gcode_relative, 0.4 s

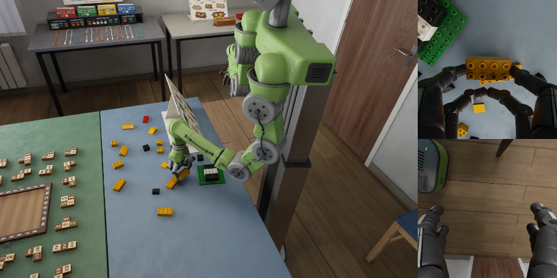R 87 -646 121, 0 0 -100, 38 -93 0, 126, tips 18 -74 147, 18 74 147, -18 74 147, -18 -74 147. L 379 24 70, 2 1 -100, 65 76 2, 57, tips 19 37 146, 18 -36 146, -18 -6 139, -18 7 140. Base. Camera 283 972 1074, -3 -76 -65, -100 2 2

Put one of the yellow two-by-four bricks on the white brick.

T2 G91 G1 X-85.8 Y-46.2 Z-0.3 A0.1 B0.1 C-25.7 S42.0
